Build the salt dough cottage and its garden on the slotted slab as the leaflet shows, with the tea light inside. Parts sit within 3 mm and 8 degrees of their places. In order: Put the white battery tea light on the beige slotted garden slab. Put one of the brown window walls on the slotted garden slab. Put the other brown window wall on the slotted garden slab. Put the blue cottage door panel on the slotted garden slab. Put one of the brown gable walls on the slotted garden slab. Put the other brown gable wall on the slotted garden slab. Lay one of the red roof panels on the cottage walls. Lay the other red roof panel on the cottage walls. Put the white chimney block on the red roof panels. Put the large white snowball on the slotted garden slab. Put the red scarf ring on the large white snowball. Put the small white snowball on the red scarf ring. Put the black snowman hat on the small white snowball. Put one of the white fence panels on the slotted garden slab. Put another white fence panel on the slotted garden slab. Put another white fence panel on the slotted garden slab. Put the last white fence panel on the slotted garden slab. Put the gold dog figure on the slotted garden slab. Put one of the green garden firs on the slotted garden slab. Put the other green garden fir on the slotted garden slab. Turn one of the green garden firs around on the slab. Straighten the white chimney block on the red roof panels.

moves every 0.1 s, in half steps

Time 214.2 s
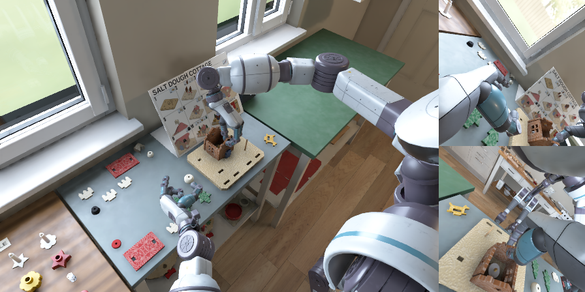C549 R519710433497599487575494434004t523548652i530572654m505572652e607647464 L480713382527519594595482476047t524478636i522374654m509446593e503696211

Ri500501500m500501500 L474504454471512524500i499511501
Rt500499500i500501500m500501500 L476506452471512524500i500511500
Rt500498500i500503500m500503500 L476504452472512526500i500511500
R500500500t500497500i500503500m500503500 L476506452471510524500i500511500
R500492500e501488502 L476506452471510524500i500511495
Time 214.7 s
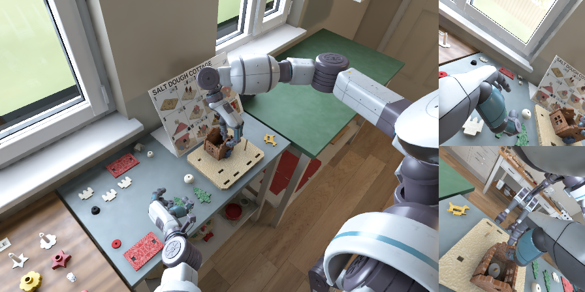C549 R519710433497599487575494434010t522545652i530576654m505575652e607648464 L473715369529547583595496469038t524477635i521392655m509446593e492667204

R500480500t500494500i500502500m500502501e503478503 L475506455471512524500i501510489
R501466502500502500500t499494501i500501501m500502502e504466505 L477506454469512526500i502510484
R504462502500506500500e505456506 L477506454469512526500t500498500i500501500
R509466508500516500500t499497501i500501501e523464512 L477506454471512524500t501493498i500505503m500500497
R517480511499526498500e537484516 L477506454471510524500t500501500i501501496m500499500
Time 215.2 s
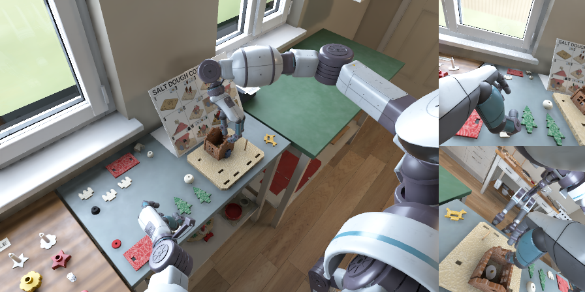C549 R520702433496599488571494430019t521539653i530578655m505578654e608639465 L467718356523573565591508459030t524475635i522403647m509446593e489647200

R523492515497534497500t500499500m501501500e547498518 L478506456471510524500t500499502i501504496m500500499
R524492516499536498500t500499500 L480506457471510524500t500494502i501508497m500500497
R525494518500538497500 L480508457471512524500t501485496i502515496
R524496516500538497500 L478510456471512524500t501486495i502515495m500500496
R524496516497538497500 L478510456471510524500m500500496
